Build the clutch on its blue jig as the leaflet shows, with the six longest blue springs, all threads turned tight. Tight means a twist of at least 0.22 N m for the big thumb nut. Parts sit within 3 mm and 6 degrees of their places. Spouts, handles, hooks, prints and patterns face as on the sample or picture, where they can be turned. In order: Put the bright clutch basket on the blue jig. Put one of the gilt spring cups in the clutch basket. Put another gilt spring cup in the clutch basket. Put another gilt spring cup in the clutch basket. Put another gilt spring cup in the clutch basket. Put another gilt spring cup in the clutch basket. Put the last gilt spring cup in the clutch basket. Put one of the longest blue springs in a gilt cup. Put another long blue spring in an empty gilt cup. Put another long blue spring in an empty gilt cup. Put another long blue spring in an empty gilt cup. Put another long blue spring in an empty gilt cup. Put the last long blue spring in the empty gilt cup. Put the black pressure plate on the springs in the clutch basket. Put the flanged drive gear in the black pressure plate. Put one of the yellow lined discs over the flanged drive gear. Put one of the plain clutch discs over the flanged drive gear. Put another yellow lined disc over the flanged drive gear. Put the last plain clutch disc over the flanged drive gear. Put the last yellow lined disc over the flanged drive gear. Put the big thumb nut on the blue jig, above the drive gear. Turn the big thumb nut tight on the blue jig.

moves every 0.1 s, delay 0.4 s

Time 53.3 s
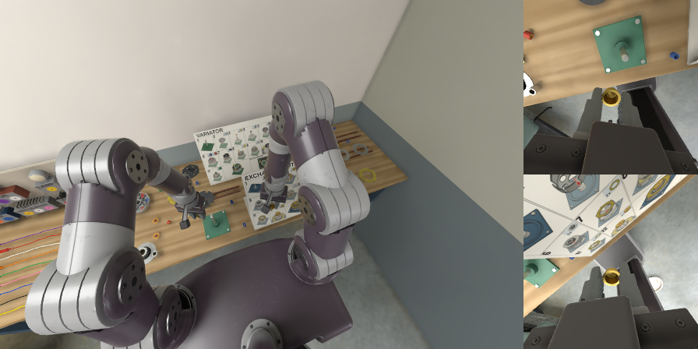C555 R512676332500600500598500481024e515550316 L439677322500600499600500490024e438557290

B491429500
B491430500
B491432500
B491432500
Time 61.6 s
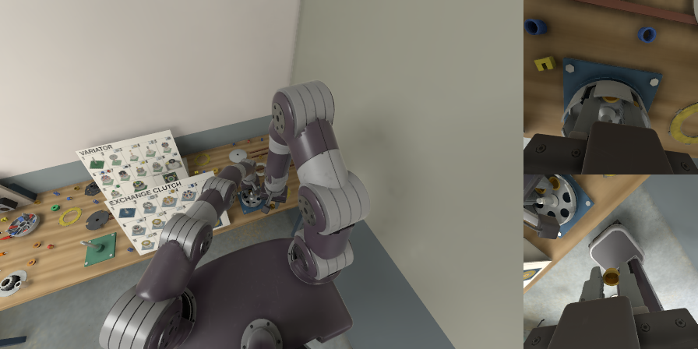C555 R512676332500600500598500481024e518550316 L486717372500600501595500532029e469619317

L487469474
L481483462
R493505505500496500500 L478492456
R485513514500491500500 L477496454
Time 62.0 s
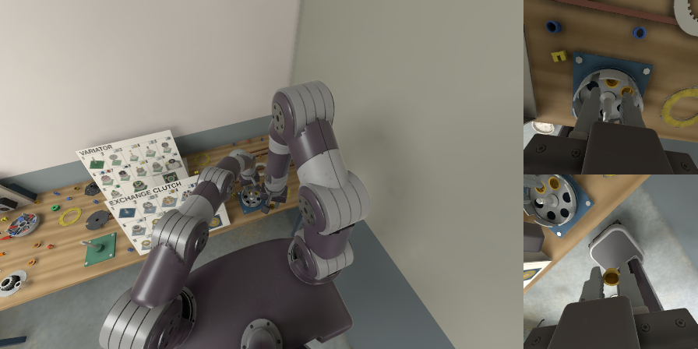C555 R512676332500600500598500481024e518550316 L485706371500600501595499532029e469607317

R479519523501488500500 L476499455
R474523528501485500500 L475500456
R472526529501483500500 L472500457
R472528529501482501500 L469500460
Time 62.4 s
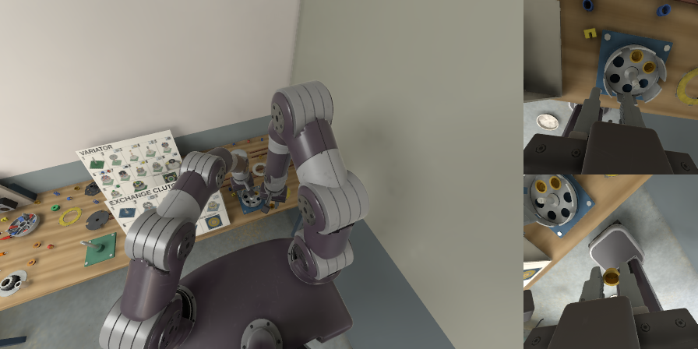C555 R511677334500600500599500484024e517551318 L478697357500600501595499532029e465587312

R474529527501483501500 L468500469
R476532525501483500500 L469501479
R483534519501486500500 L478502488
R492532509501492501500
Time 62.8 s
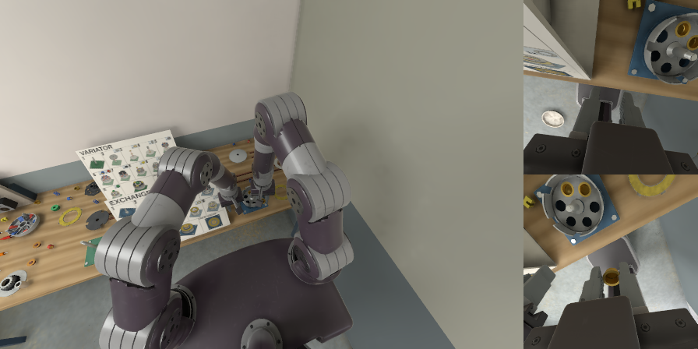C555 R499690347501600500600500509024e507566329 L465697336500600501595499532029e458576305

R498521502 L499500499499500501500
R501508499 L501499499
R501500499501500500500
R500499499
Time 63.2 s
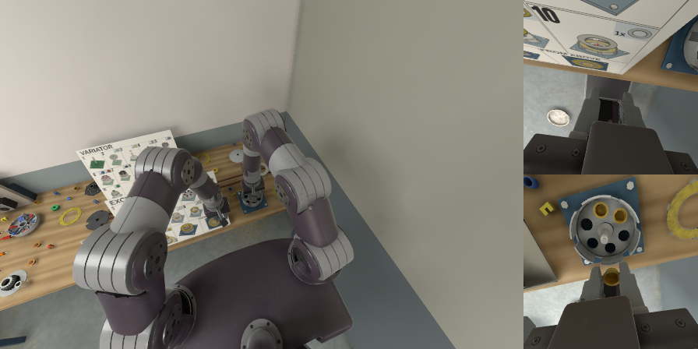C555 R491704356501600499595499531024e502581336 L455698328501600501595499532029e453575304

hold
hold
R500499499
hold
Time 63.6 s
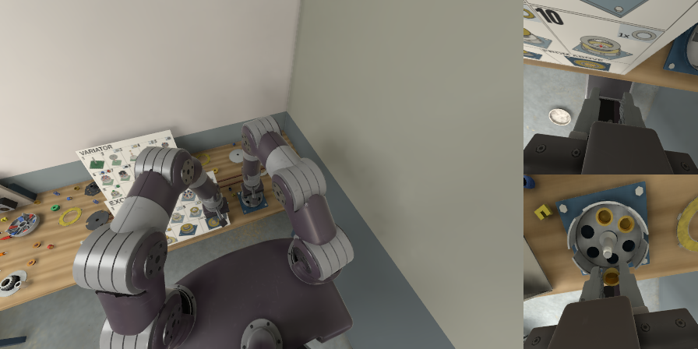C555 R491708356500600501595500532024e501583336 L455698328500600500595500532029e453575304

hold
hold
R501506500 L500499500
R502513501
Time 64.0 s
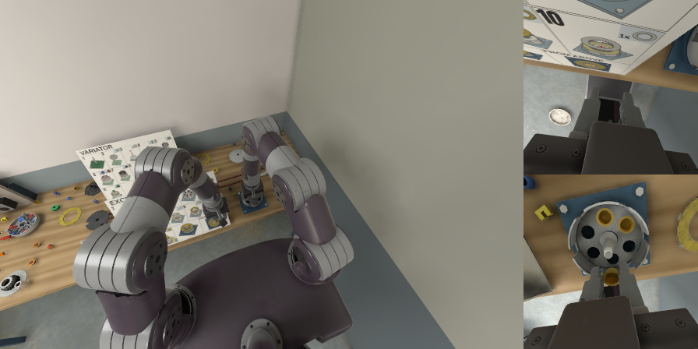C555 R491708356500600501595500532024e501583336 L455698328500600500595500532029e453575304

R502515501
R500513500
R500511499
R500509499
hold
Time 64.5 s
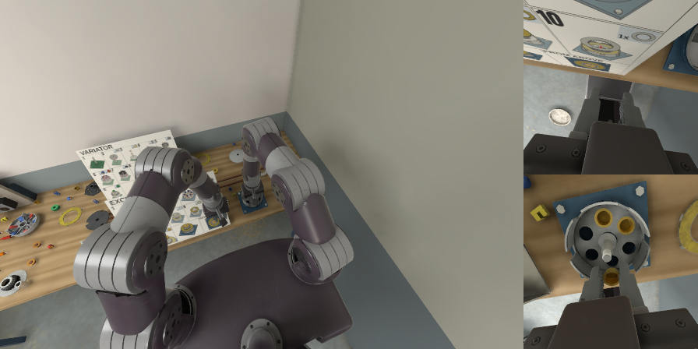C555 R491712357500600500595500532024e501586338 L455698329500600500595500532029e453575304

hold
R500499499
hold
hold
